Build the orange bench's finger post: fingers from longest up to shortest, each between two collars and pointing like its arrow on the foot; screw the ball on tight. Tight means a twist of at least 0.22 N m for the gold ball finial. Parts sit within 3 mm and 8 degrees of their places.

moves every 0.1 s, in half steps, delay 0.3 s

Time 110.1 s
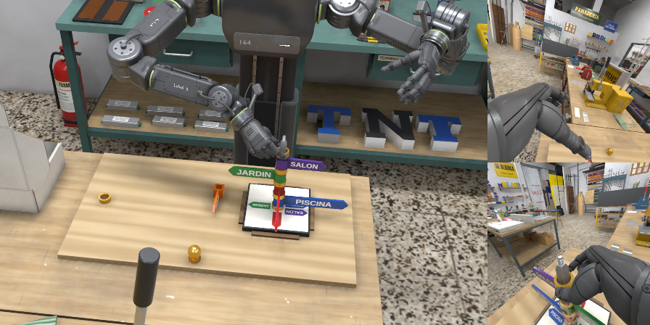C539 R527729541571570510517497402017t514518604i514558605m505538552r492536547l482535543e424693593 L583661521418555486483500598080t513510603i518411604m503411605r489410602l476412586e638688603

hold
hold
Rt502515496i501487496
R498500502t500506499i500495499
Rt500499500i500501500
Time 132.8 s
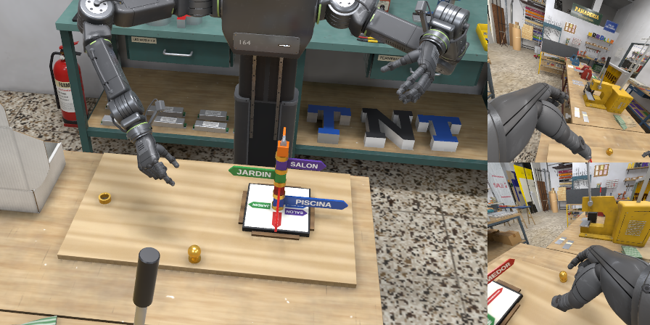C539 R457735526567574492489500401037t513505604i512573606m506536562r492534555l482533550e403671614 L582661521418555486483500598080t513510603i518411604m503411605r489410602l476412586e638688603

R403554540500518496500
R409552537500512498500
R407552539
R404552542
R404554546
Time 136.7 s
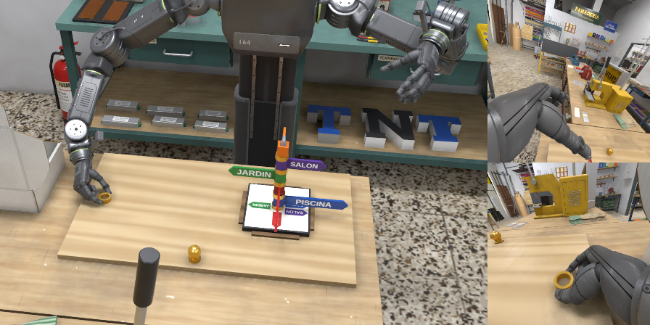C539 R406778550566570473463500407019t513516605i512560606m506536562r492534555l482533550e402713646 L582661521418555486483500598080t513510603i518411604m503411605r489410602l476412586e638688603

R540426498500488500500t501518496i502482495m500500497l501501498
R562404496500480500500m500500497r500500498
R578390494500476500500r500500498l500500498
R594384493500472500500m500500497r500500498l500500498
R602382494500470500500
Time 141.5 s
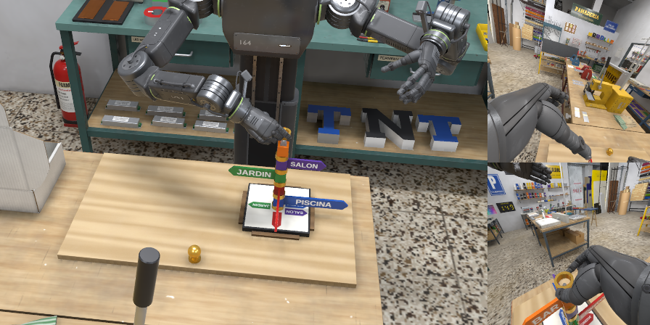C539 R527713540562567540556497417017t513517604i512557605m506537553r492535547l482535543e433702591 L583661521418555486483500598080t513510603i518411604m503411605r489410602l476412586e638688603

hold
hold
hold
hold
hold
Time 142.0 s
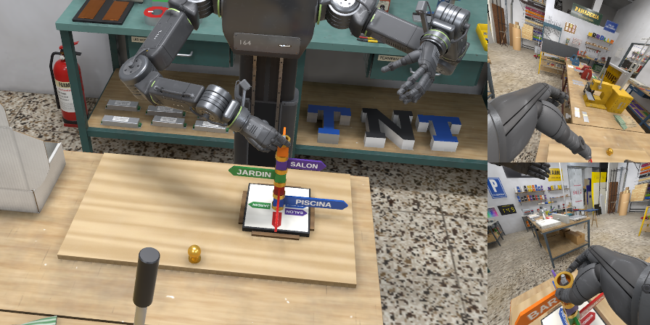C539 R527718540564566540556496417017t513517604i512557605m506537553r492535547l482535543e433706593 L583661521418555486483500598080t513510603i518411604m503411605r489410602l476412586e638688603

R498500502t500509498i501491498
Rt499500500i500499500
Rt500499500i500501500
R496500502t500499500i500502500
R490496497t501499500i500502500
R479492492500502502500t500498500i500502500
R462490478498502504500t500492500i500509500m500499503r500500502l500500502
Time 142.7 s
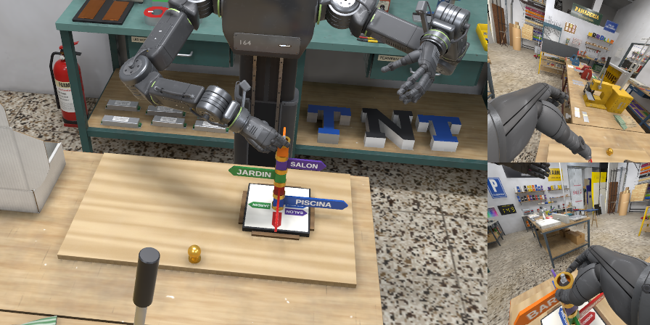C539 R527719540564566539556496417020t512515604i512559606m506537553r492535547l482535543e433706593 L583661521418555486483500598080t513510603i518411604m503411605r489410602l476412586e638688603

R444494465495504509500t500489500i500512500m500499506r500499503l500499502
R427506451491508515500t500493500m500499507r500497504l500498505
R413520438486510523500i501505500r500499505l500499503
R405536431483514530500m500500504
R402550427481516536500r500501503l500500501
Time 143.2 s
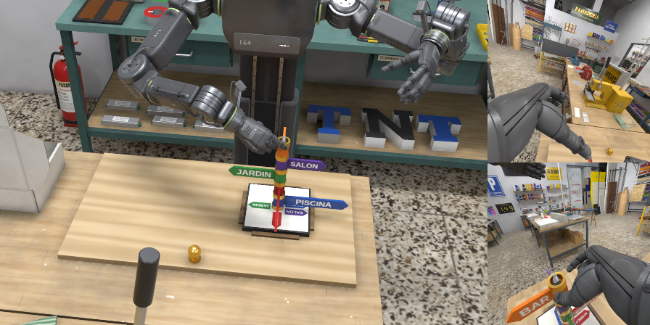C539 R523718537563568538555496417031t512509604i512568606m506536556r492535549l482534544e432705593 L583661521418555486483500598080t513510603i518411604m503411605r489410602l476412586e638688603

R405564429482516538500r500500502l501499502
R407572429482516540500
R411580430482516540500l500500501
R413586432482518542500l500500501e509492491
R417592436482518542500
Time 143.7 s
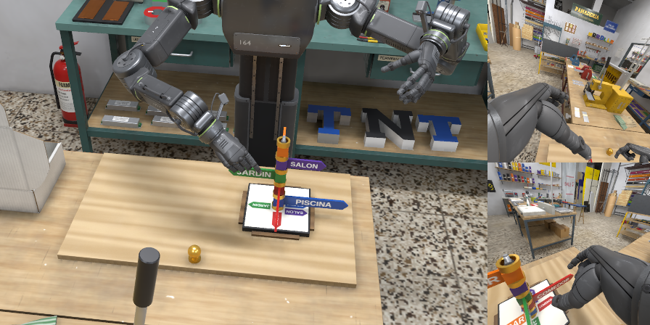C539 R506725523552582526548498412036t512506604i513573606m506536562r492534555l482533548e429702593 L583661521418555486483500598080t513510603i518411604m503411605r489410602l476412586e638688603

R419596438482518542500l500500501
R424602439484516542500
R428604441484516542500
R436602446486516540500
R445594455488514537500
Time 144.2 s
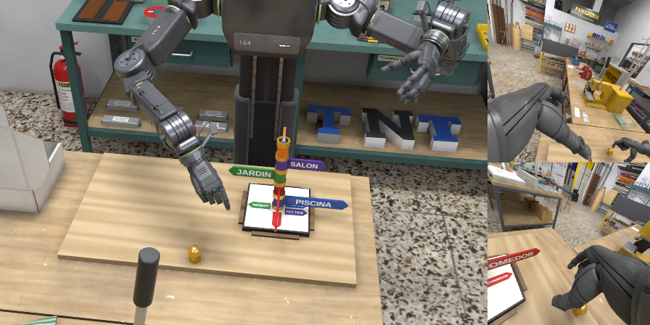C539 R488743509530595512538499408036t512506604i513573606m506536562r492534555l482532550e431701592 L583661521418555486483500598080t513510603i518411604m503411605r489410602l476412586e638688603

R456578466491510531500
R468558477492508523500
R481536488
hold
R496506500498502504500
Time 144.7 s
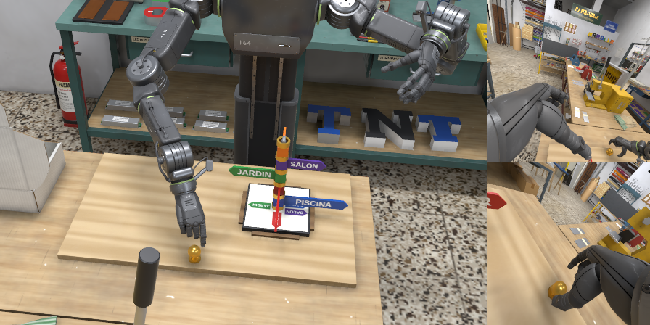C539 R475762498506600502530500405036t512506604i513573606m506536562r492534555l482532550e439704589 L583661521418555486483500598080t513510603i518411604m503411605r489410602l476412586e638688603

hold
hold
hold
hold
hold
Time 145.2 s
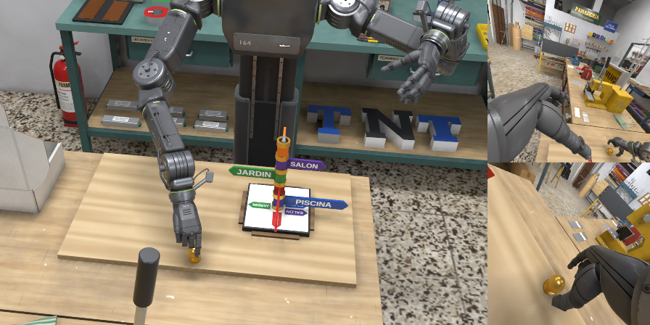C539 R473767496500600500527500404036t512506604i513573606m506536562r492534555l482532550e442705588 L583661521418555486483500598080t513510603i518411604m503411605r489410602l476412586e638688603

hold
R500498504
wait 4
Rt500498500i501503500m499500504
Rt500493501i503508500m499504519
Rt500488500i505510500m498523536
Rt500487498i505510499m499544537
Rt500491498i504509498m499544523
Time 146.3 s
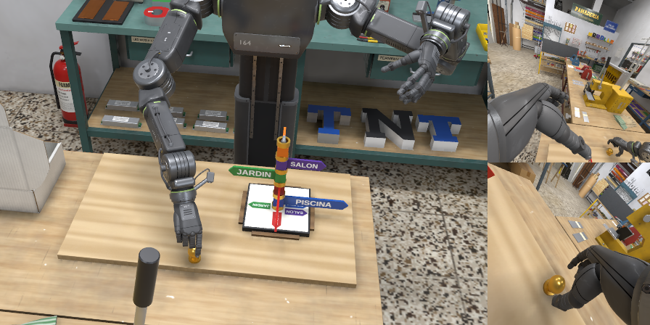C539 R473766496499600500527500404036t512505604i513573606m505536563r492534555l482532550e443705588 L583661521418555486483500598080t513510603i518411604m503411605r489410602l476412586e638688603

Rm502533507
Rm502516500
hold
hold
hold
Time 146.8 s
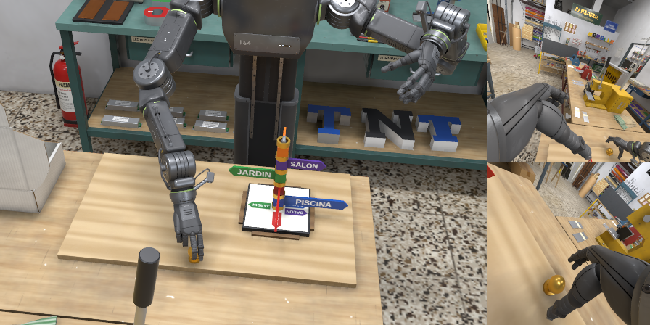C539 R473767496499600500527500404081t512490603i519588604m504582606r492534555l482532550e443705588 L583661521418555486483500598080t513510603i518411604m503411605r489410602l476412586e638688603

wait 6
R498500504t500508501i500492501m500496500
R498502504t500509501i500491501m500495500
R498506504t500508501i500492501m500495500
R498508502t500506500i500493500m500495500
R498510502t500505500i500494500m500495500
R498512502t500505500i500494500m500495500
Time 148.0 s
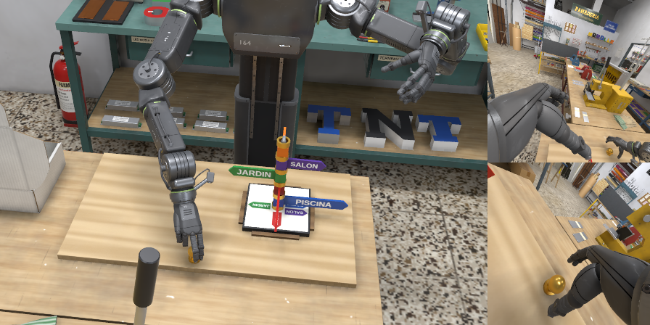C539 R473767496499600500527500404076t512496604i520582605m505586605r492534555l482532550e443705588 L583661521418555486483500598080t513510603i518411604m503411605r489410602l476412586e638688603

R498512504t500506500i500494500m500495500
R498512504t500506500i500494500m500495500
R498512504t500505500i500494500m500495500
R498514504t500505500i500495500m500495500
R498514504t500504500i500495500m500495500
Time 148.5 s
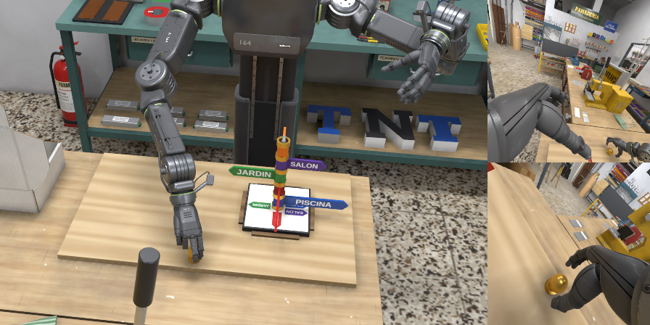C539 R473769496500600500527500404059t512504604i519573605m505579605r492534555l482532550e444706588 L583661521418555486483500598080t513510603i518411604m503411605r489410602l476412586e638688603

R500512504t500504500i500495500m500495500
R498510502t500504500i500495500m500495500
R498506502t500504500i500496500m500495500
Rt500504500i500496500m500495500
Rt500504500i500496500m500495500
